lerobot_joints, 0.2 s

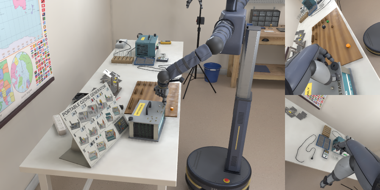R joints 40 123 -11 118 117 -70 19, 362 -410 545, 0 0 -100, 100 0 0, 96, tips 15 -12 123, 21 106 124, 4 106 125, -13 107 122, -28 104 102. L joints 29 91 -65 77 -37 62 70, 346 550 131, 0 0 -100, -35 94 0, 21, tips 16 -22 124, 15 -72 126, 7 -44 74, -10 -40 66, -22 -39 59. Torso joints 921. Base. Camera -57 2094 909, 30 -86 -42, -94 -33 0
{"right_j1.pos": 40.4, "right_j2.pos": 122.5, "right_j3.pos": -10.8, "right_j4.pos": 118.0, "right_j5.pos": 117.0, "right_j6.pos": -70.1, "right_j7.pos": 19.1, "right_grip.pos": 100, "right_thumb_x.pos": 14.9, "right_thumb_y.pos": -12.0, "right_thumb_z.pos": 123.1, "right_index_x.pos": 21.1, "right_index_y.pos": 105.6, "right_index_z.pos": 124.2, "right_middle_x.pos": 3.9, "right_middle_y.pos": 106.3, "right_middle_z.pos": 125.3, "right_ring_x.pos": -12.5, "right_ring_y.pos": 106.7, "right_ring_z.pos": 121.6, "right_little_x.pos": -28.2, "right_little_y.pos": 104.4, "right_little_z.pos": 102.2, "left_j1.pos": 29.3, "left_j2.pos": 91.3, "left_j3.pos": -64.6, "left_j4.pos": 76.7, "left_j5.pos": -36.7, "left_j6.pos": 62.1, "left_j7.pos": 70.3, "left_grip.pos": 22, "left_thumb_x.pos": 15.6, "left_thumb_y.pos": -21.7, "left_thumb_z.pos": 124.4, "left_index_x.pos": 15.0, "left_index_y.pos": -71.9, "left_index_z.pos": 125.8, "left_middle_x.pos": 6.6, "left_middle_y.pos": -43.9, "left_middle_z.pos": 74.2, "left_ring_x.pos": -9.7, "left_ring_y.pos": -40.5, "left_ring_z.pos": 65.7, "left_little_x.pos": -21.5, "left_little_y.pos": -39.0, "left_little_z.pos": 59.4, "t1.pos": 920.6, "forward.pos": 0.0, "left.pos": 0.0, "turn_left.pos": 0.0}

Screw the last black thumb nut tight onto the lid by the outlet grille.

{"right_j1.pos": 40.6, "right_j2.pos": 122.5, "right_j3.pos": -11.0, "right_j4.pos": 118.0, "right_j5.pos": 117.0, "right_j6.pos": -70.1, "right_j7.pos": 18.9, "right_grip.pos": 100, "right_thumb_x.pos": 14.9, "right_thumb_y.pos": -12.0, "right_thumb_z.pos": 123.1, "right_index_x.pos": 21.1, "right_index_y.pos": 105.6, "right_index_z.pos": 124.3, "right_middle_x.pos": 3.9, "right_middle_y.pos": 106.3, "right_middle_z.pos": 125.3, "right_ring_x.pos": -12.6, "right_ring_y.pos": 106.7, "right_ring_z.pos": 121.6, "right_little_x.pos": -28.2, "right_little_y.pos": 104.3, "right_little_z.pos": 102.2, "left_j1.pos": 25.5, "left_j2.pos": 99.3, "left_j3.pos": -69.8, "left_j4.pos": 88.2, "left_j5.pos": -22.2, "left_j6.pos": 38.4, "left_j7.pos": 80.9, "left_grip.pos": 21, "left_thumb_x.pos": 14.6, "left_thumb_y.pos": -22.7, "left_thumb_z.pos": 124.4, "left_index_x.pos": 15.2, "left_index_y.pos": -72.6, "left_index_z.pos": 125.8, "left_middle_x.pos": 6.6, "left_middle_y.pos": -43.8, "left_middle_z.pos": 74.7, "left_ring_x.pos": -9.7, "left_ring_y.pos": -40.5, "left_ring_z.pos": 65.7, "left_little_x.pos": -21.2, "left_little_y.pos": -39.2, "left_little_z.pos": 59.0, "t1.pos": 920.7, "forward.pos": 0.0, "left.pos": 0.0, "turn_left.pos": 0.0}
